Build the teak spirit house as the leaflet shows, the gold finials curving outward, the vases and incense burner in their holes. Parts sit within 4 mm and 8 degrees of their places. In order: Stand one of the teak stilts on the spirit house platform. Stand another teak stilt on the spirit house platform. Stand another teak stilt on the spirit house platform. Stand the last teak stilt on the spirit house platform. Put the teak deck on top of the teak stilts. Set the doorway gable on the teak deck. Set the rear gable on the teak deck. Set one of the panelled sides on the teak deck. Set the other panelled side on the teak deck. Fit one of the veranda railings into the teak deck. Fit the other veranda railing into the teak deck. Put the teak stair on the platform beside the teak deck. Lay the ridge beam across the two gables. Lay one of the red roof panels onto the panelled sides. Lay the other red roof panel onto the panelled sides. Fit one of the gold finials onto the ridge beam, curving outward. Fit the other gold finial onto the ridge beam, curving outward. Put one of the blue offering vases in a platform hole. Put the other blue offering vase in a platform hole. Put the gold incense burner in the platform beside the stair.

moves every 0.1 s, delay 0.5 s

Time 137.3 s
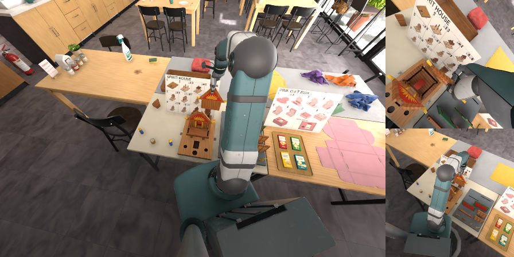C558 R521635397495582443506557582001t520561615i523576598m505578605e530541321 E483558

R500502499
hold
R500500500
hold
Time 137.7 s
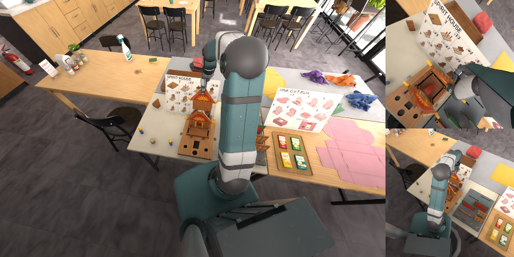C558 R514637396496582443505558582001t520561615i523576598m505578605e527542321 E483558

hold
hold
hold
R500503500
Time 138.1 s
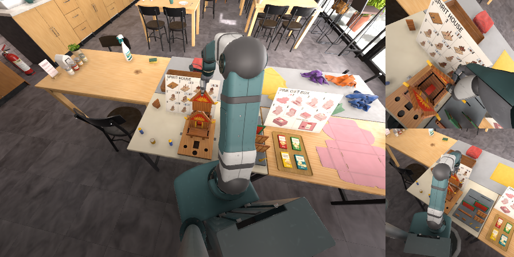C558 R513638396496582443505557582001t520561615i523576598m505578605e527542321 E483558

R500506500
R501507500
R501507501
R500506500
R500505500
R500503500
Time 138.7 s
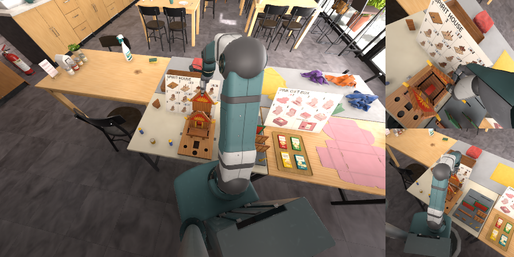C558 R513640396496582443505558582001t520561615i523576598m505578605e527542322 E483558

hold
R500500500
hold
R500500500
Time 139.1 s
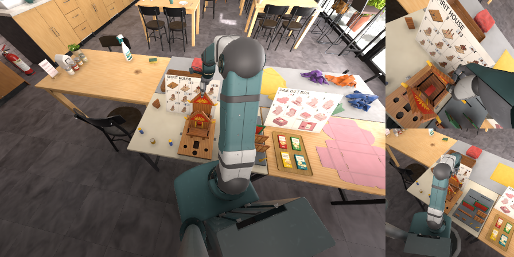C558 R514643396496582443505558582001t520561615i523576598m505578605e527543323 E483558

R500504500
R500509500
R500515500
R500518500
R500517500
R500513500
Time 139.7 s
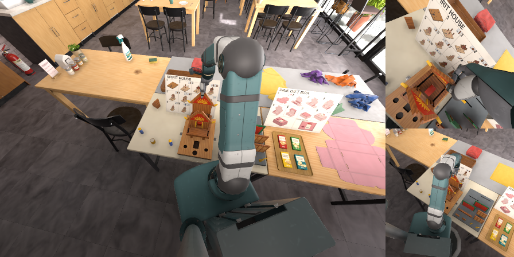C558 R514643396496582443505557582001t520561615i523576598m505578605e527543324 E483558

R500510500
R500507500
R500504500
hold
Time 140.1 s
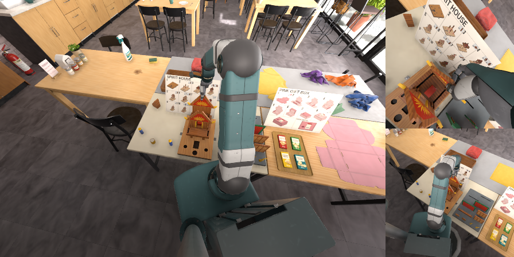C558 R514650396496582442505558581001t520561615i523576598m505578605e526545327 E483558

hold
hold
Rt496476510i500499500m500499500
Rt498475510
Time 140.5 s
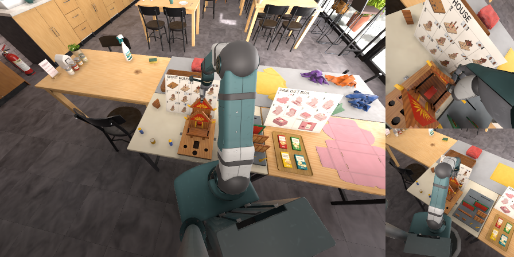C558 R513654396496582443505557582001t520561615i523576598m505578604e526546328 E483558

Rt499472511
Rt499478505i500501500m500501500
Rt497485501
Rt497493499
Rt498499499
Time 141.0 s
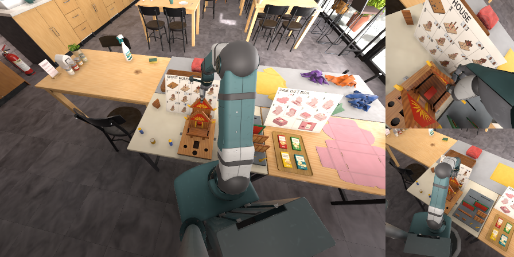C558 R513654396496582443505557582013t517548621i523575598m505577604e526546328 E483558

Rt500502499
hold
hold
R500497501
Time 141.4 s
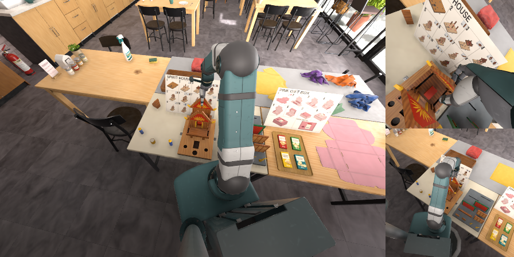C558 R513654396496582443505557582036t515527625i523576598m505578604e526546328 E483558

R500492503
R500484503
R500479501
R500481499
R500486500
R500493501
hold
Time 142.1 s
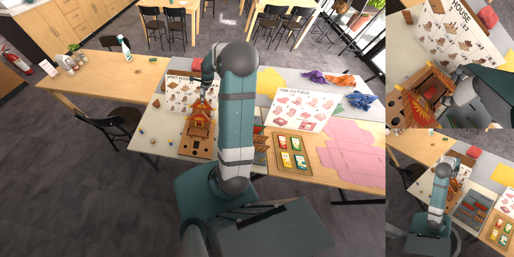C558 R513652396496582443505557582034t515529624i523576598m505578604e526546327 E483558

R500499500
hold
hold
hold
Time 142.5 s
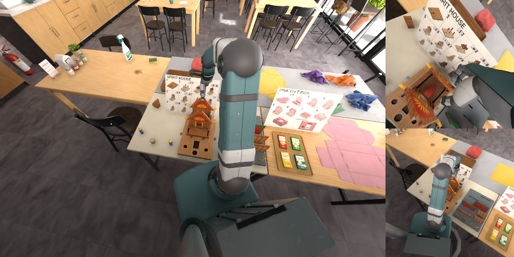C558 R513644397496582443505557582034t515529624i523576598m505578604e527544325 E483558

Rt528515496i499494501m500494501
Rt547533484
Rt548550468
Rt525554458
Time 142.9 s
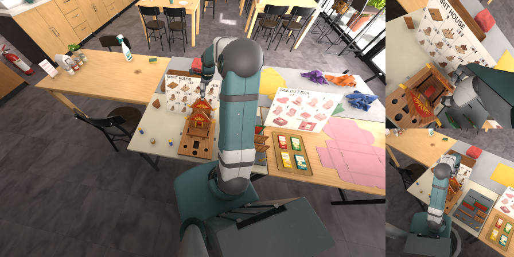C558 R513644397496582443505557582034t515529624i523576598m505578604e527544324 E483558

Rt503540468
Rt497520483
Rt500497503
Rt497489509
Rt507485508
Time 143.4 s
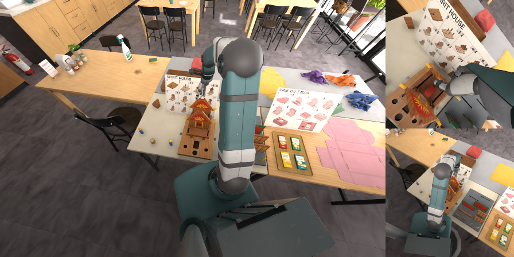C558 R513644397496582443505557582000t567565605i522570599m505572605e527544324 E483558

Rt524469506
Rt528467503
Rt522467502
Rt509470505
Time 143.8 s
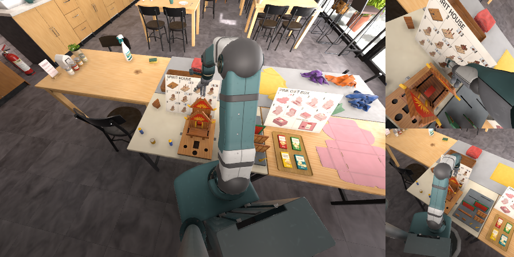C558 R513644397496582443505557582000t567590584i522570599m505572605e527544324 E483558

Rt502471506
Rt499470506
Rt495467505
Rt494468503
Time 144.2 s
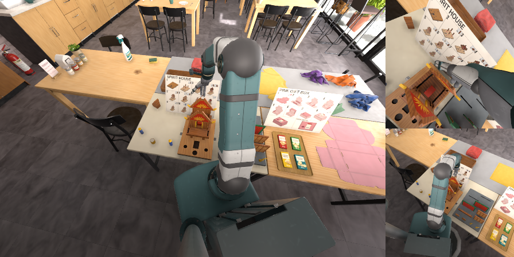C558 R513644397496582443505557582000t589559592i522570599m505572605e527544324 E483558

Rt490472503
Rt489481504
R501500500t487489506
R505498499t487494507
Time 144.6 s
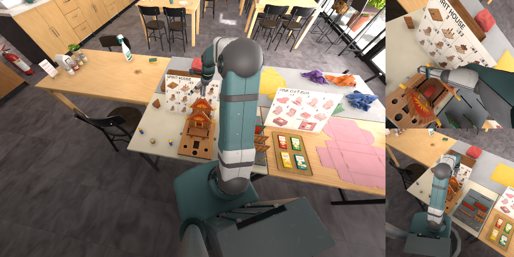C558 R513644397496582443505557582032t594524599i522570599m505572605e527544324 E483558

R510497497t484496508
R521501494499499500500t482497508
R532507492t482498508
R541513490t481499507
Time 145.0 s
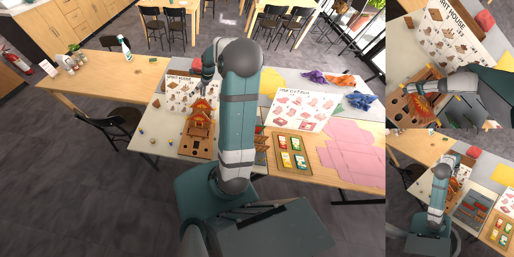C558 R513644397496582443505557582064t582492604i522570599m505572605e527544324 E483558

R547516488t480499506
R549518487500499500500t481500505
R549518487t481500503
R548519486499500500500t482501502
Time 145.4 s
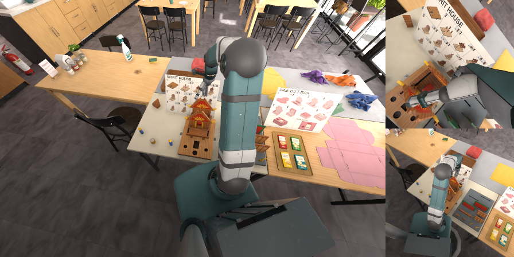C558 R520644395496582442505558581069t562487614i522570599m505572605e530543323 E483558

R548518484t480502501
R547518483
R547518481500500500500
R546519479t497500500
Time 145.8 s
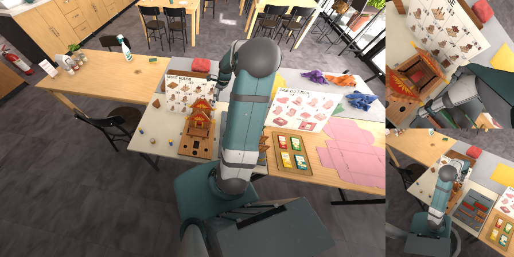C558 R541652390497581442504558581070t538486621i522570599m505572605e538543323 E483558

R545518479500500500500
R545518478
R544518476500501500500
R544517474
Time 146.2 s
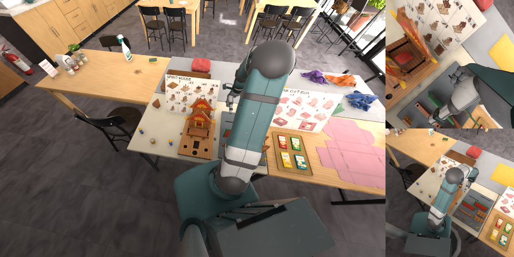C558 R562660383497581441505559581068t517488623i522570599m505572605e548545324 E483558

R543518473
R542518473500500500500
R541517474
R537515477500500500500
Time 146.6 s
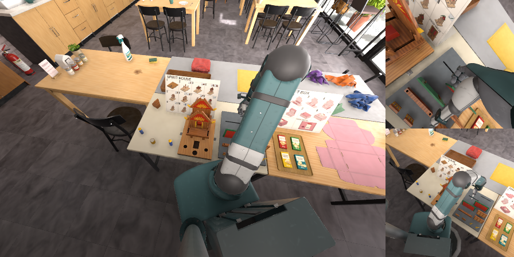C558 R584669372496580441506559580068t515488623i522570599m505572605e558548323 E483558

R531513481
R522509486500500500500
R513505492
R505502496
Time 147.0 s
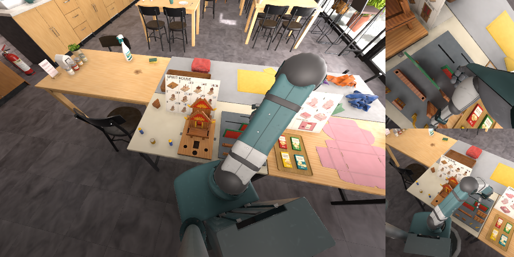C558 R601676362496580440506560580068t515488623i522570599m505572605e570552321 E483558

R501500499500500500500
hold
hold
R500500500t500511502
